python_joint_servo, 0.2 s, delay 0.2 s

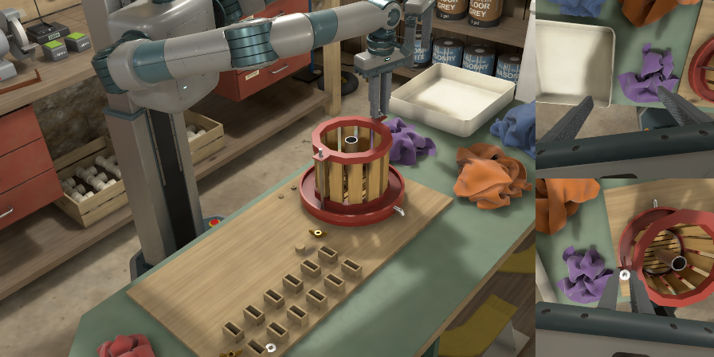R joints 107 3 -102 70 -70 86 95, 664 61 214, 0 0 -100, -52 -85 0, 19. L joints 109 45 -97 84 102 -97 38, 666 341 257, 0 0 -100, 0 -100 0, 128. Torso joints 655. Base. Camera 1143 -1193 967, -46 68 -58, 86 51 -9
right.servo_j([1.872, 0.052, -1.789, 1.216, -1.224, 1.493, 1.666])
right.gripper.move(0.019)
left.servo_j([1.894, 0.789, -1.698, 1.458, 1.783, -1.697, 0.669])
left.gripper.move(0.128)
torso.move(0.655)
base.move(0.000, 0.000, 0.000)

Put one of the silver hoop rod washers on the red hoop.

right.servo_j([1.866, 0.052, -1.792, 1.223, -1.229, 1.485, 1.671])
right.gripper.move(0.000)
